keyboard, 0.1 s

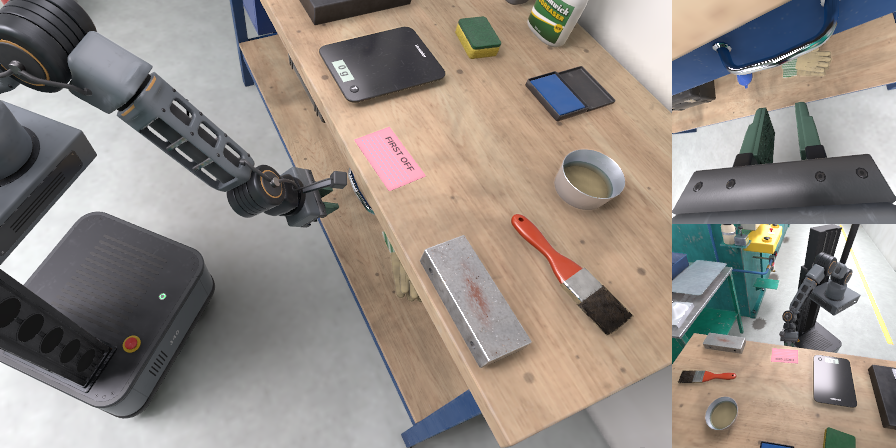R 15 743 491, 61 70 38, 34 21 -92, 26. Camera 793, 4 86 51, 100 -5 0

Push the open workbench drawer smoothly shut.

> a9 r3 s4 z40
